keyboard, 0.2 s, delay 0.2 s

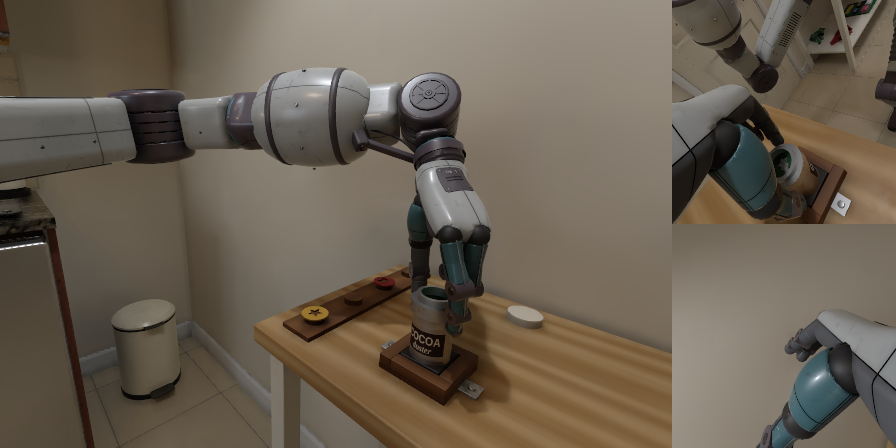R 316 -159 249, 13 -13 98, 99 11 -12, 119, tips 21 -14 152, 30 130 154, 6 130 155. L 128 183 365, 0 100 1, -19 -1 98, 44, tips 21 -13 154, 22 -102 155, 9 -53 88. Base. Camera 1139, 1 24 97, 100 -3 0

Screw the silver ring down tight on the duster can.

L> r1 q17 l1 x1 middle 0 0 1
